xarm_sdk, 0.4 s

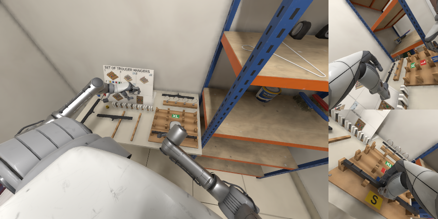R 433 187 915, -2 0 -100, 89 46 -2, 6, tips 17 39 134, 25 61 135, 7 61 135, -11 60 131. L 478 513 1052, 41 -28 -87, -71 50 -50, 24, tips 15 -23 122, 17 -79 124, 7 -47 80, -11 -43 71. Base. Head 33 51. Camera 117 46 1593, 53 34 -78, 55 -84 0
right.set_servo_cartesian([432.9, 186.6, 915.5, -178.9, -0.4, 117.3])
right.set_gripper_position(45)
right.move_thumb(16.7, 39.4, 133.9)
right.move_index(24.8, 61.1, 135.2)
right.move_middle(6.6, 61.2, 134.9)
right.move_ring(-11.0, 60.2, 131.0)
left.set_servo_cartesian([477.6, 512.6, 1051.8, -150.3, 0.2, -124.8])
left.set_gripper_position(198)
left.move_thumb(15.1, -22.6, 122.4)
left.move_index(16.8, -78.7, 123.6)
left.move_middle(6.5, -47.2, 80.3)
left.move_ring(-10.7, -43.4, 71.1)
base.move(0.0, 0.0, 0.0)
head.move(33.1, 50.9)

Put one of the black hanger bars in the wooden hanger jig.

right.set_servo_cartesian([432.3, 187.0, 914.8, -178.9, -0.4, 117.3])
right.set_gripper_position(60)
right.move_thumb(16.7, 38.4, 133.9)
right.move_index(24.9, 62.3, 135.3)
right.move_middle(6.6, 62.2, 134.9)
right.move_ring(-11.0, 61.2, 131.0)
left.set_servo_cartesian([439.9, 555.3, 1017.5, -156.6, -3.6, -111.8])
left.set_gripper_position(201)
left.move_thumb(15.3, -22.5, 122.5)
left.move_index(17.0, -78.5, 123.8)
left.move_middle(6.5, -47.2, 80.4)
left.move_ring(-10.8, -43.9, 71.1)
